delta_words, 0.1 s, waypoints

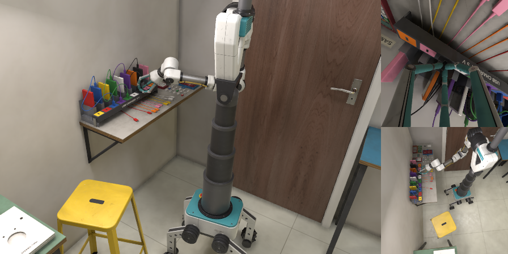R -266 833 1795, -64 66 39, -50 2 -86, 2, tips 0 -11 197, 3 4 197, -5 4 197. Base. Camera 1737, 2 52 85, 100 -4 0

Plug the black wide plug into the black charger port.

R right 2 down 14 tipright 1 open 49t500540479i478470482m526470480 B500500500
